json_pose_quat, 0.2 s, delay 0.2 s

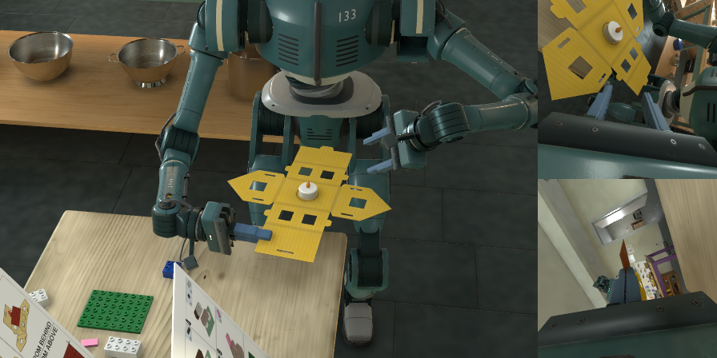R 542 -79 882, 20 98 1, -19 5 -98, 0. L 380 125 969, -38 -64 -67, -79 -16 59, 50. Camera 1718 74 1967, -78 -9 -62, -10 99 -3
{"right": {"position": [0.542, -0.079, 0.882], "rotation": [0.711, -0.689, 0.139, 0.000], "gripper": 0.000}, "left": {"position": [0.380, 0.125, 0.969], "rotation": [0.403, 0.763, -0.505, 0.020], "gripper": 0.050}}

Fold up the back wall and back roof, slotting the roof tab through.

{"right": {"rotation": [0.711, -0.689, 0.139, 0.001]}, "left": {"position": [0.362, 0.127, 0.972], "rotation": [0.501, 0.771, -0.394, 0.007], "gripper": 0.026}}
